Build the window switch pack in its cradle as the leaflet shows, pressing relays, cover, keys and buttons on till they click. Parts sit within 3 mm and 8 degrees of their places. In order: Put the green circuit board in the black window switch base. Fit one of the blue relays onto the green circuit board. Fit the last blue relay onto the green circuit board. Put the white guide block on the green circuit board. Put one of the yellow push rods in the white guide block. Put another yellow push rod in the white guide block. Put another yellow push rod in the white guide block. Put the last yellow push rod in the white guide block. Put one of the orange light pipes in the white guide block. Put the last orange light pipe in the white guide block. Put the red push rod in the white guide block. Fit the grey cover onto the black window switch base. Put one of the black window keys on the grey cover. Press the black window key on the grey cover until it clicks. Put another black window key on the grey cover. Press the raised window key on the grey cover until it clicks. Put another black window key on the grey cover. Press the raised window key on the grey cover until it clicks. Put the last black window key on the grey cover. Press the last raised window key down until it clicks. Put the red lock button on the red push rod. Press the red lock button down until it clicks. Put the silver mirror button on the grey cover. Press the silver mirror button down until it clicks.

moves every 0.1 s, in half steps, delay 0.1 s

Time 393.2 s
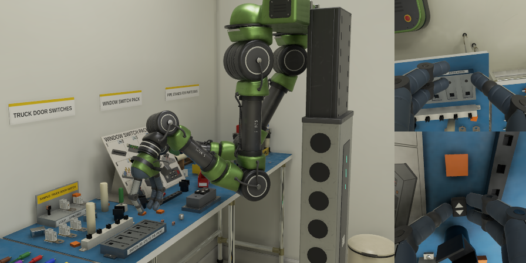C509 R451638667507600498595493470016t500482645i512515646m488515647e550588673 L464603543500600500436500423026t500522646i512479647m488479646e541597581

Rt500505498i500497498m500497498
Rt500509497i500497498m500497498
R504496501i500496499
R510484502t500507498m500495499
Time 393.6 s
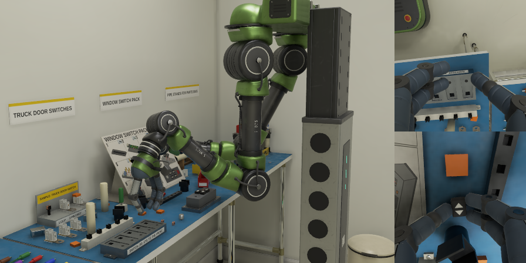C509 R451638667507600498595493470015t500483645i512514646m488514646e550588673 L464603543500600500436500423026t500522646i512479647m488479646e541597581

R522470502500502500500t500506498m500495498
R540462501498504498500i500495498m500494498
R561462500497506493500
R583460502496510489500
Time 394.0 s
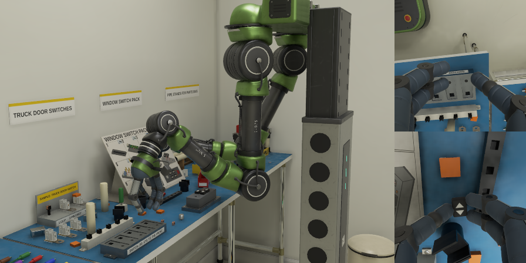C509 R454634668507600497595492469014t500484645i512515646m488514646e552589673 L464603543500600500436500423026t500522646i512479647m488479646e541597581

R601458503494512485500
R613456503493512483500
R619456504493512483500
R621460502493512483500
